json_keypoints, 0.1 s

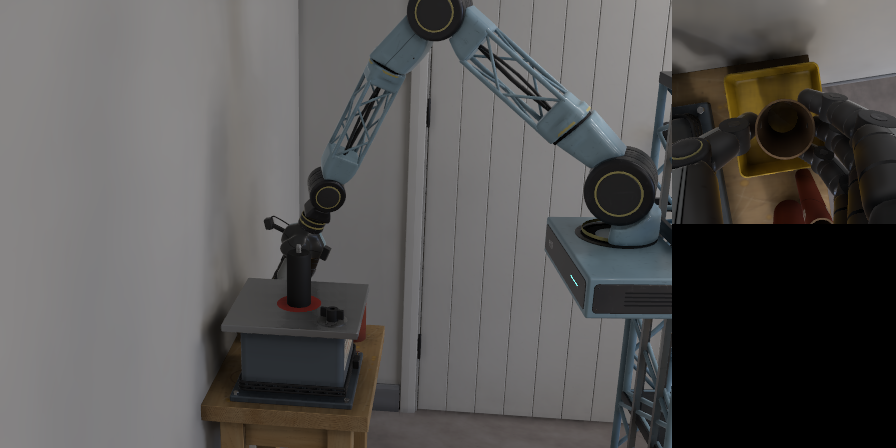R 747 -239 106, 36 -13 -92, -32 -95 1, 48, tips 0 -36 177, 30 22 178, 0 35 180, -30 22 177. Camera 627 1778 952, 0 -95 -32, -100 0 1
{"arm": {"points": [703.5, -222.8, 216.9, 758.0, -206.7, 105.9, 736.3, -271.0, 106.7], "thumb": [0.0, -36.1, 176.6], "index": [30.3, 22.1, 178.3], "middle": [0.0, 35.0, 179.7], "ring": [-30.3, 22.5, 177.5]}}

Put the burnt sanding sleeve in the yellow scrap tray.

{"arm": {"points": [704.0, -222.6, 211.3, 756.1, -213.8, 100.4, 739.2, -263.9, 101.1], "thumb": [0.0, -25.3, 174.2], "index": [30.3, 19.4, 177.8], "middle": [0.0, 28.1, 178.8], "ring": [-30.3, 18.5, 175.7]}}
